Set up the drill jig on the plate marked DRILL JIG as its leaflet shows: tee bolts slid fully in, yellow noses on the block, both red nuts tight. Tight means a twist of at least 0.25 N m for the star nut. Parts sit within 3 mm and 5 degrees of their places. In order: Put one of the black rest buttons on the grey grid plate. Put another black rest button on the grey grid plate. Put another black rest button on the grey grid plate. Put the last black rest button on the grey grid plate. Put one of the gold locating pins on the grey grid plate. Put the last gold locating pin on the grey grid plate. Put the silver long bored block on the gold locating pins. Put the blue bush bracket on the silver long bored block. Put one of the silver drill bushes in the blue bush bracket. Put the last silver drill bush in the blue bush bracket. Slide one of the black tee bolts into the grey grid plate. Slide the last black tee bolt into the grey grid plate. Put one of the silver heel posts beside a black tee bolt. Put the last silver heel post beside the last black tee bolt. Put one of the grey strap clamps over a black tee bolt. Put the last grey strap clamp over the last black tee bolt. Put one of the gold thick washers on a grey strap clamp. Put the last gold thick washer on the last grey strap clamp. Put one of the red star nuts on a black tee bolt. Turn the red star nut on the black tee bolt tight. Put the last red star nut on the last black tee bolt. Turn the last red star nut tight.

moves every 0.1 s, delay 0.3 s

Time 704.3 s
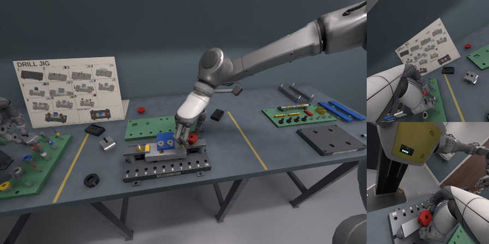C541 R506584330499600501437500422047t513519634i526582635m507582635r489544571e595500323 L390565315500600500538500408006t516466634i517433635m507453580r489457571e351515218 E491541

R501499498500442499500e451501512
R502499499500442499500
R502499499501441499500
R502500499501441499500e464492499
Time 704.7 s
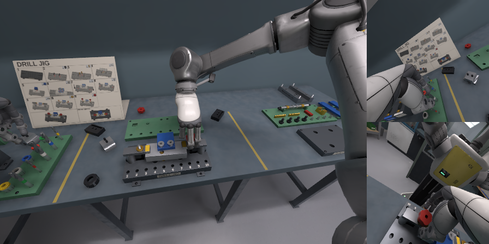C541 R506584330498600499527500404047t513519634i526582635m507582635r489544571e572503332 L390565314500600500538500408006t516466634i517433635m507453580r489457571e351515218 E491541

R501499499501441499500
R501499499501442499500
R502499499501442499500e487487493
R502499500501441499500
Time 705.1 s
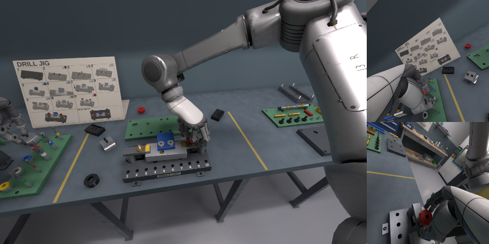C541 R507584330499600499591501458047t513519634i526582635m507582635r489544571e558500332 L390565314500600500538500408006t516466634i517433635m507453580r489457571e351515218 E491541

R502499500501441500500
R501499500501441500500e514487492
R501498500501442500500
R501498499501442500500
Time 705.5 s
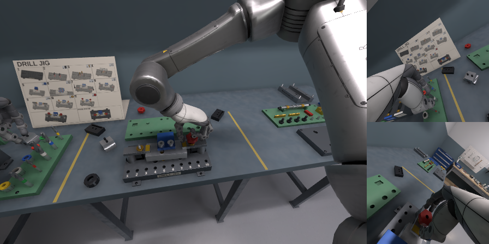C541 R507584330500600498595500531047t513519634i526582635m507582635r489544571e556496330 L390565314500600500538500408006t516466634i517433635m507453580r489457571e351515218 E491541

R501499499501441501500e547497491
R502499500500441501500
R502499500500441501500e566509484
R501499499500442501500
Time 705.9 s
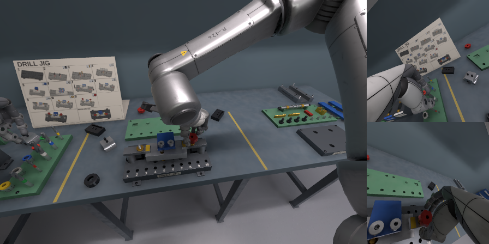C541 R507584331501600499539500592047t513519634i526582635m507582635r489544571e566492327 L390565315500600500538500408006t516466634i517433635m507453580r489457571e351515218 E491541

R501499499500443501500t500501500i499498500m500499500
R501499499500452502500t501505500i499495500m500495500e553520482
R501499500500464503500i500495500
R500498500500480503500t501504500i500495500m500495500
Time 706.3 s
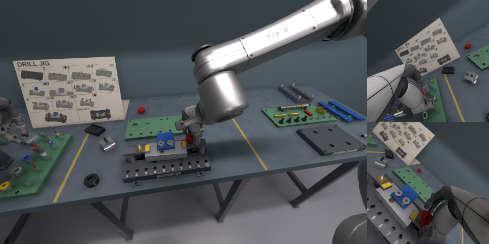C541 R506584331503600500447501585047t513519634i526582635m507582635r489544571e598497320 L390565315500600500538500408006t516466634i517433635m507453580r489457571e351515218 E491541

R501499500500493502500t501504500i500495500m500495500
Rt500499500i500495500m500495500
Ri500495500m500495500
Ri500499500m500495500
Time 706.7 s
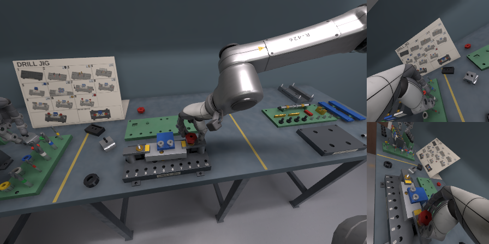C541 R506583331501600501422500563037t514523634i526576635m507576635r489544571e606501316 L390565315500600500538500408006t516466634i517433635m507453580r489457571e351515218 E491541

Ri500501500m500495500
Rt500502500i500498500m499500500
Rt501507499i500496499m499499499r500500499
R501500498t501512498i499494498m499497498r500500497
R501500498500499500500t501511498m500496498
